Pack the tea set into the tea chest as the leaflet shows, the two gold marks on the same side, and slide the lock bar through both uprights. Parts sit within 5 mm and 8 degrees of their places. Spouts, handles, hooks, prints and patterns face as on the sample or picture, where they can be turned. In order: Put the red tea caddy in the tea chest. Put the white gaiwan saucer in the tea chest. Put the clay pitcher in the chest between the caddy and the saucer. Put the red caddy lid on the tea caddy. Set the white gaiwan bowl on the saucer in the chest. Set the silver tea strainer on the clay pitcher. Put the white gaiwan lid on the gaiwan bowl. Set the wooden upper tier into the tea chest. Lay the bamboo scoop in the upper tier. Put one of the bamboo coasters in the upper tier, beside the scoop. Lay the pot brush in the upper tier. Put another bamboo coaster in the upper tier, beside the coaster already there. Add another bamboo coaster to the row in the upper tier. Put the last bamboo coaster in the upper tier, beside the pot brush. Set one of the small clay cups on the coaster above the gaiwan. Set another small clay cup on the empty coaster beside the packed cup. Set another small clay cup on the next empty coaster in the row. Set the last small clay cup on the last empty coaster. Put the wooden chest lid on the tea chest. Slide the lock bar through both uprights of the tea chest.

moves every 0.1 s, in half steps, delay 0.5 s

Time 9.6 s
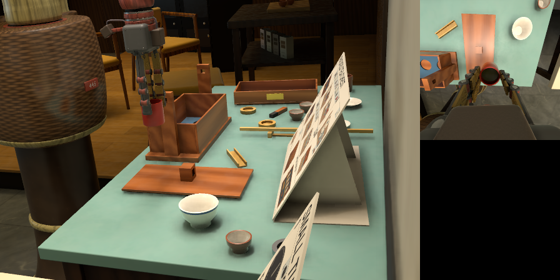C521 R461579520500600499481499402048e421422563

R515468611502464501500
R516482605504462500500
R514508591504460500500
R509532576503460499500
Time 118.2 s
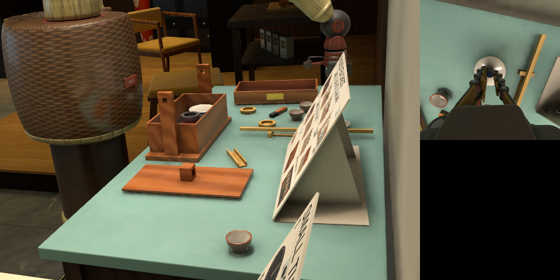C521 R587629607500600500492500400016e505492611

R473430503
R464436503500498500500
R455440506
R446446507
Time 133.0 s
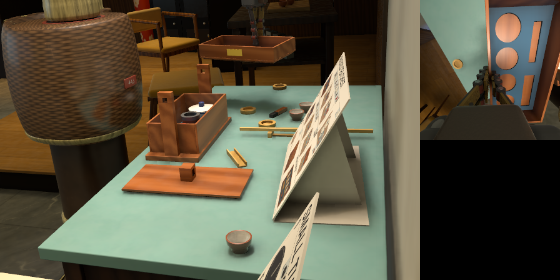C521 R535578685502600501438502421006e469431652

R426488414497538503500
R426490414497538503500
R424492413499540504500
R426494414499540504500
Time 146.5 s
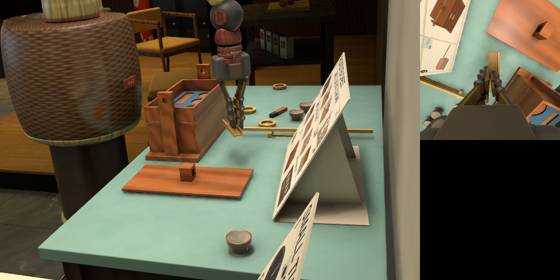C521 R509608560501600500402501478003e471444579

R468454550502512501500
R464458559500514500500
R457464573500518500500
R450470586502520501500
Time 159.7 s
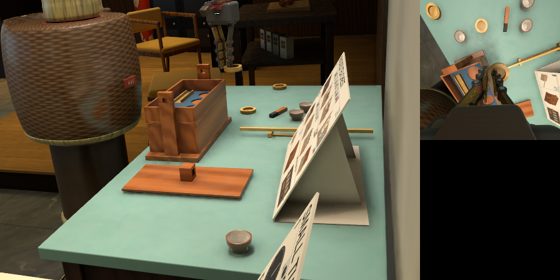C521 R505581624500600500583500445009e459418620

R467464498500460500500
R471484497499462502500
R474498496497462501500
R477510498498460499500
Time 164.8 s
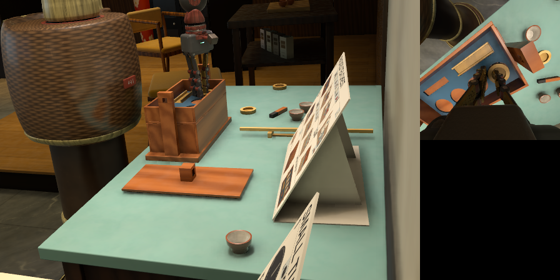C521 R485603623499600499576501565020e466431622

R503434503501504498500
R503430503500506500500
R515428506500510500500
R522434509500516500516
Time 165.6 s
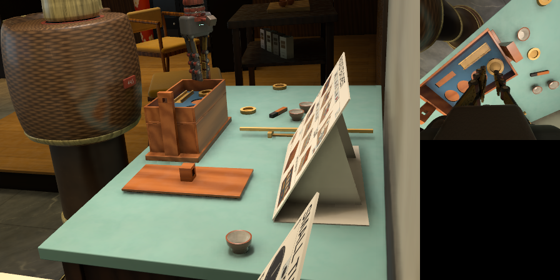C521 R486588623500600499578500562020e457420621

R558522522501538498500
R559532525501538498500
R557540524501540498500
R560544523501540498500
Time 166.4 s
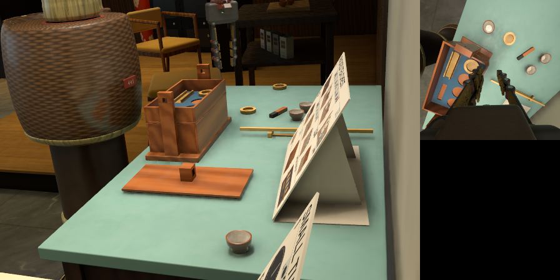C521 R507585632499600499598501521036e461420625

R557546524501538496500
R560548523501538498500
R560548523501540498500
R560546523501540498500
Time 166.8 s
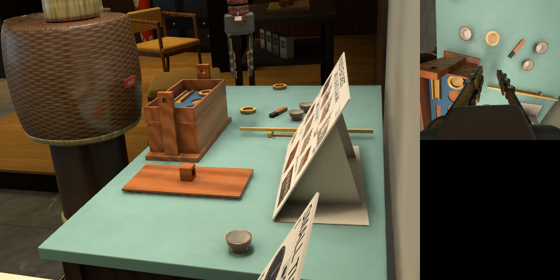C521 R520595636499600499600501494036e472431629

R555544523501536496500
R550540521501532496500
R540532518501528498500
R532524512501522498500
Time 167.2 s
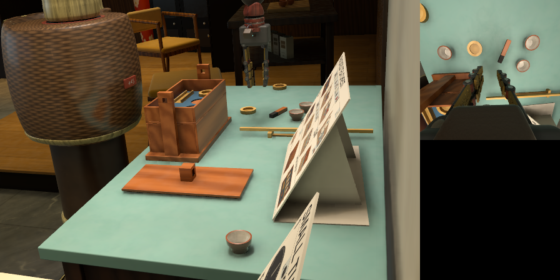C521 R533606641499600499594500466036e481443632

R522516509501516498500
R513510505501510498500
R506502502
R502496501501502498500
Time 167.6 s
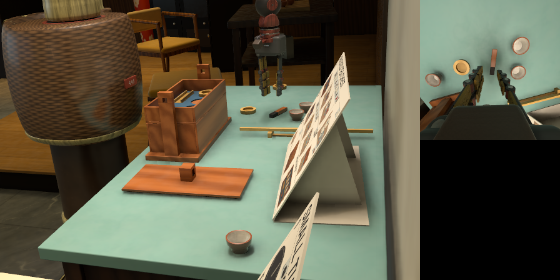C521 R545615646500600499583500444036e488455635

hold
hold
hold
hold
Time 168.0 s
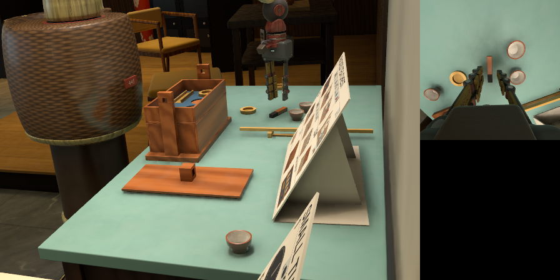C521 R549619648500600499576500436036e491462636

hold
R496504499
R496512499
R496524500502500501500
R497534501
R496538500
R496532500
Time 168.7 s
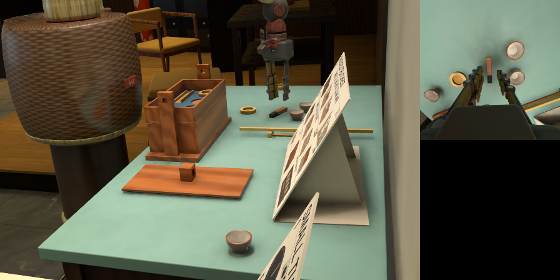C521 R550619648501600500576499435036e491462636

R496520500
R496514499
R498504499
hold
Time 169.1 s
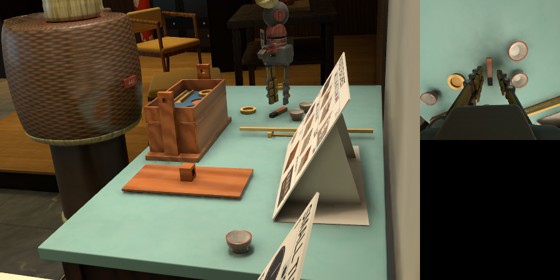C521 R549624648500600500576500435036e492466636

R498496499
R496496499500500500474
hold
R498496499
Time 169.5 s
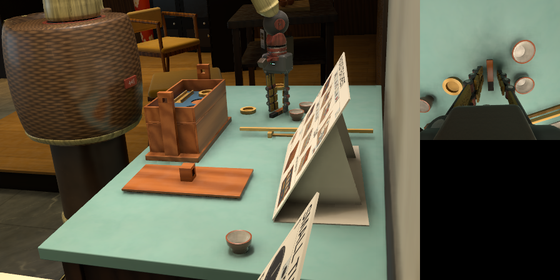C521 R549630648500600500576500435036e494471637

hold
hold
hold
hold
hold
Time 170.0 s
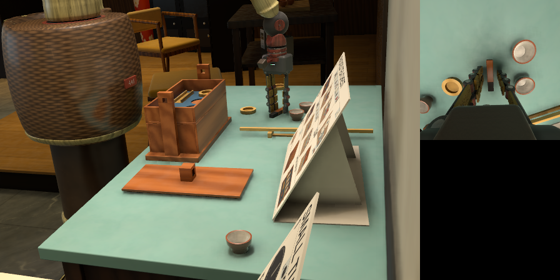C521 R549630648500600500576500435034e494472637

R496496499500500500493
hold
hold
R498496499
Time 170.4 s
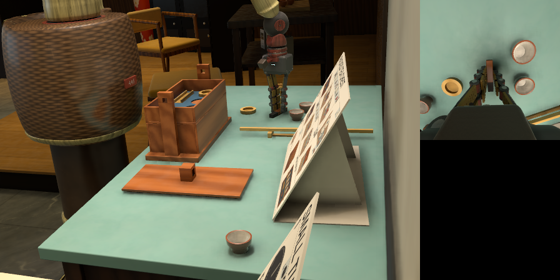C521 R549630648500600500576500435016e494472637

hold
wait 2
R496486499
R496474499
R496454499
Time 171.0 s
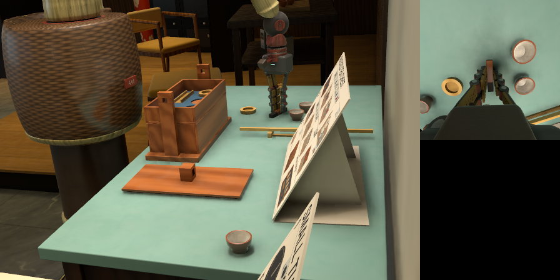C521 R549630648500600500576500435015e494472637

R495438496
R490426494
R485424490
R479428488499498502500
R474430484499496502500
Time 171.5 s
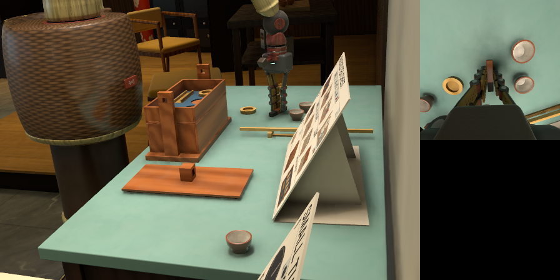C521 R549629648500600500576500435015e493470637

R469434480500496500500
R464436476500496500500
R457442473499494502500
R454446469499494502500
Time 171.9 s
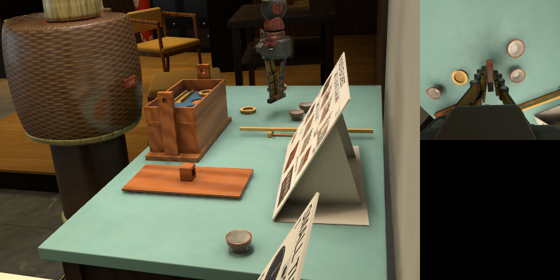C521 R548615647501600500576500435015e490458635

R445452464499494502500
R437452457500492500500
R423456449500490500500
R410460440499488502500
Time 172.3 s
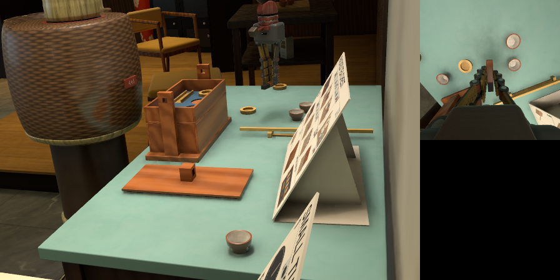C521 R542603643501600500578500437015e484445632

R403468435499488502500
R401476434499486502500
R399484433499486502500
R399492433499486502500
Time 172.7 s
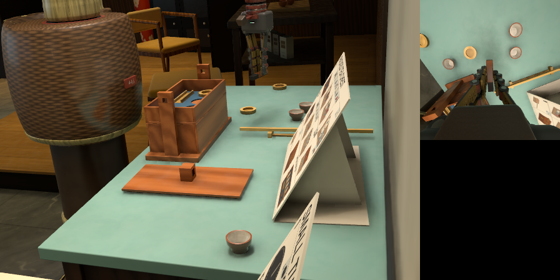C521 R532593637501600500581500441015e476434628

R400496432497488501500
R398500431497488501500
R398502431497486501500
R397504433499486502500
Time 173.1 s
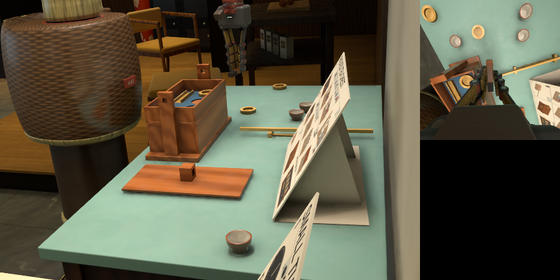C521 R513586624501600501586500448015e465423620

R401504434499488502500
R405502436498488499500
R418502445497490501500
R434500455497492501500
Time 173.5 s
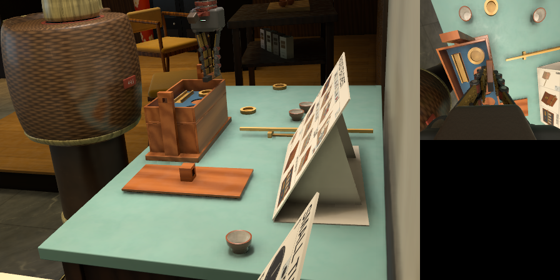C521 R493585611500600501590500457015e456418612

R456500468499494502500
R473500481
R486500491
hold
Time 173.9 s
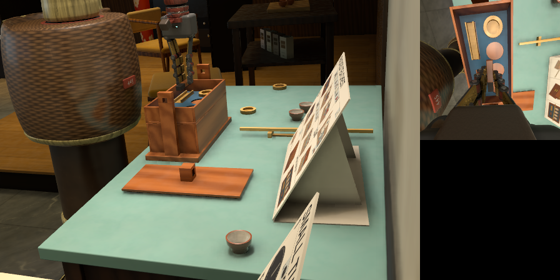C521 R473587598500600501594500465015e448416603

hold
R498496499
hold
hold
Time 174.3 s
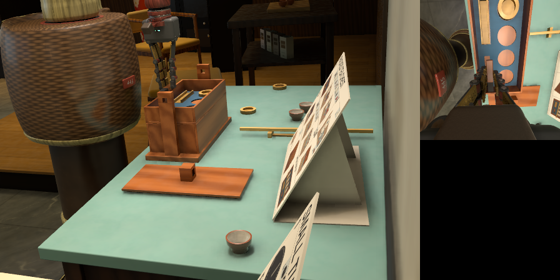C521 R463587591500600501595500469015e444415598

hold
hold
R498506499498498499500
R500516500
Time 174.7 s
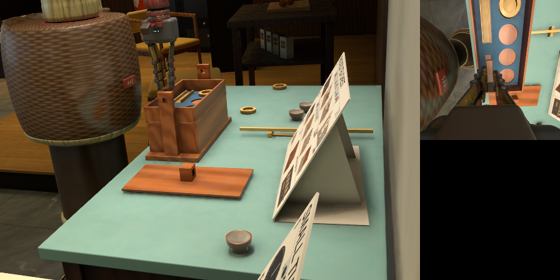C521 R462587591500600501595501469015e444415598

R500534500
R500544500
R493546502
R490540503
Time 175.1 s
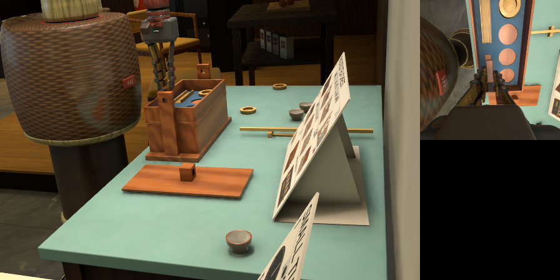C521 R462587591500600501595501469015e444415598

R488532504
R491524501
R494518500
R496514499
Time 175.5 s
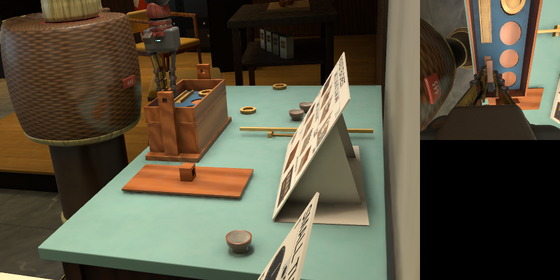C521 R463595591499600500595501470015e450421596

R498506499
Re462510515
hold
Re472508513
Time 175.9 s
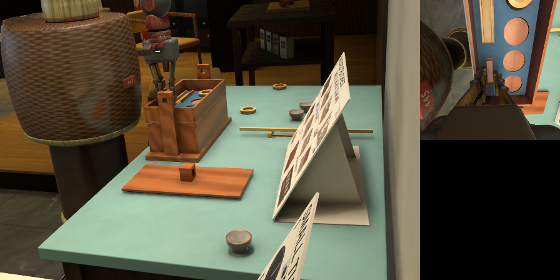C521 R461602592500600500595500470015e454428595

R498500499
Re486504508
hold
hold
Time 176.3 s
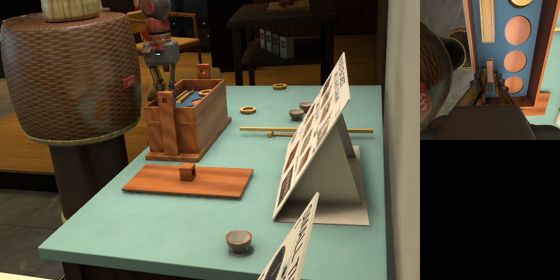C521 R461603592500600500595500470015e454430595

R498498499
hold
hold
hold
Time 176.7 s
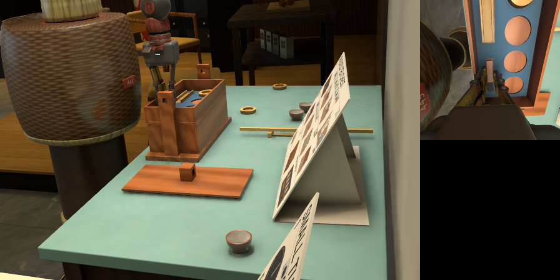C521 R461603592500600500595500470015e452430595

hold
hold
hold
hold
R498498499500500500510
R498498499500500500506
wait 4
R496496499
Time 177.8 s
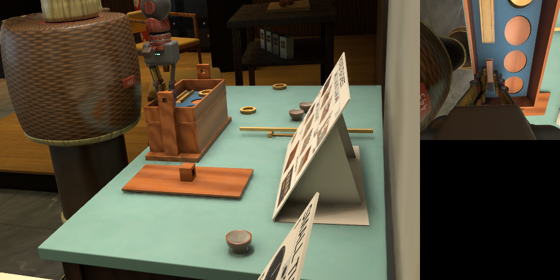C521 R461603592500600500595500470015e451430596

R498492499
R498484499
R501470498e476478508
R504452495e461466513
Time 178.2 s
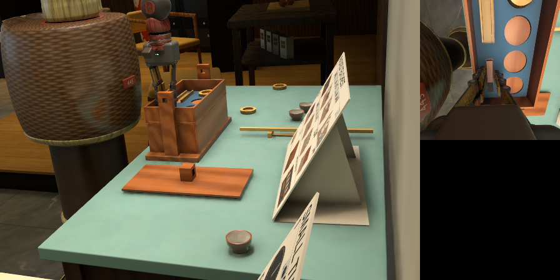C521 R461603592500600500595500470021e451430596

R506438496e450454517
R503432497
R506436500500498500500
R515440506500498500505
R535452514500498500500
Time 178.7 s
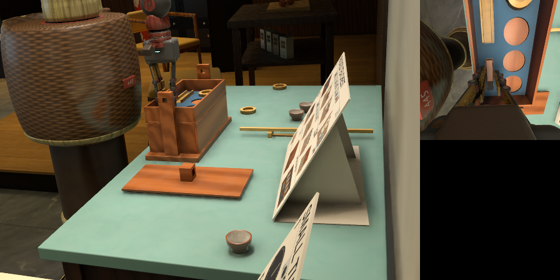C521 R461600592500600500595500470021e449427597

R553470525500496500500
R571486532
R586498537502494501500
R596506541503494499500
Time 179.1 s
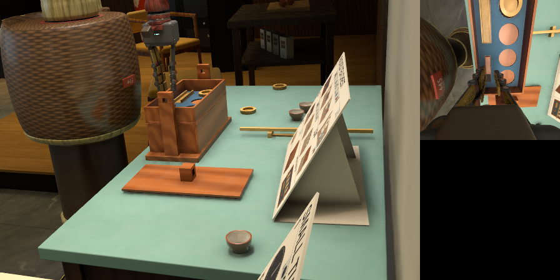C521 R463588591500600500595500470021e439417600

R599510544503494499500
R597514548501494498500
R597516550501494498500
R587524557501494498500
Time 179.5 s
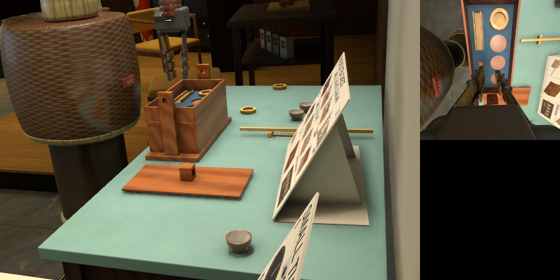C521 R473581596500600499596500472026e439414605

R580532565503492499500
R566540574503492497500
R556546582501492496500
R539552588501492498500
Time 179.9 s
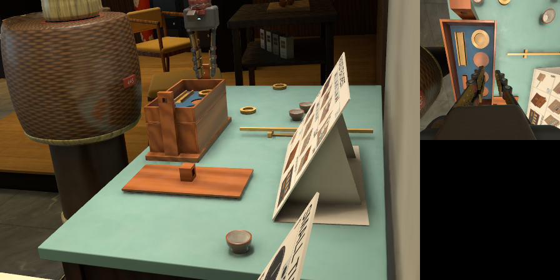C521 R493584604499600499597500476026e450419610

R528556590501492498500
R516558592503494497500
R508560591503494497500
R500560590503494499500
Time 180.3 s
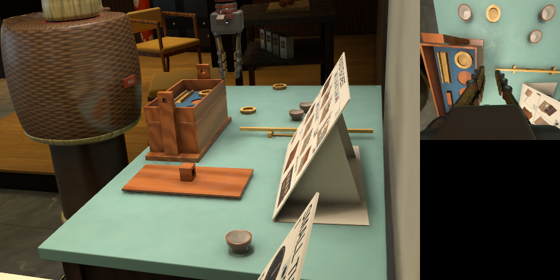C521 R511590617499600499598501481026e462428617

R495560586501494498500
R490554576501494498500
R489544562
R489530545503498499500
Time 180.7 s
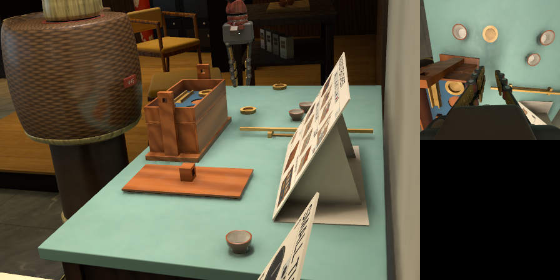C521 R518602635500600499599500486026e471439628

R491516529503498499500
R493508512503498499500
hold
R498498499
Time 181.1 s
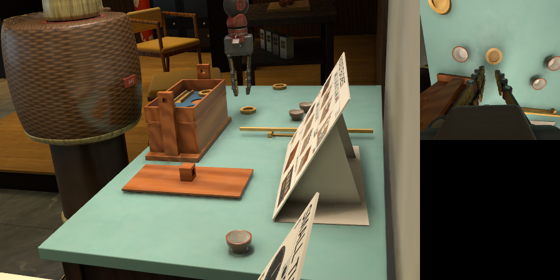C521 R518614653500600498600500491026e475450641

hold
hold
hold
hold
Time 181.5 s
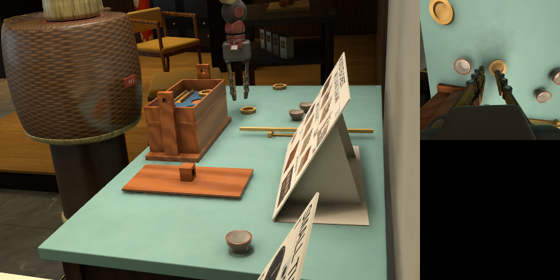C521 R517619660500600499600500492026e475454645

hold
R498502499
R499510497
R500524496
R500534496502502501500
R499536497
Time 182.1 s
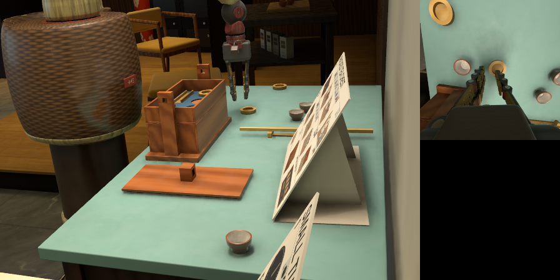C521 R517619660500600500600500492026e476454645

R498530499
R496522499
R496514499
hold
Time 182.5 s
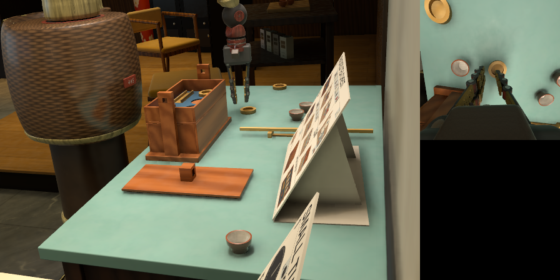C521 R517623659500600500600500492026e477457645

hold
R498496499
R498498499500500500481
hold
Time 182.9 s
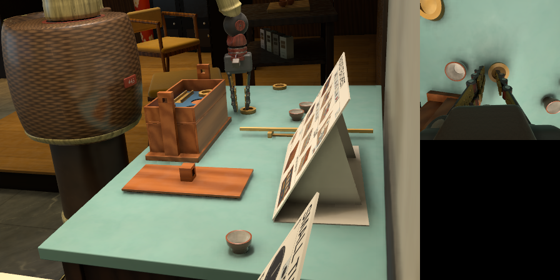C521 R517630659500600500600500491026e479463646

hold
hold
hold
hold
hold
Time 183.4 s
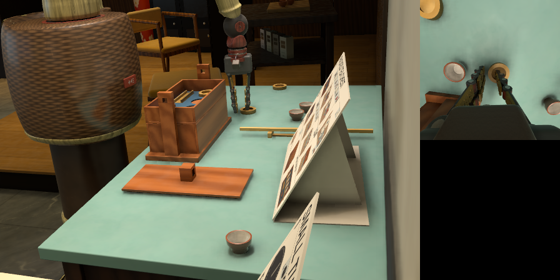C521 R517630659500600500600500491026e479464646

hold
R498496499500500500497
hold
hold
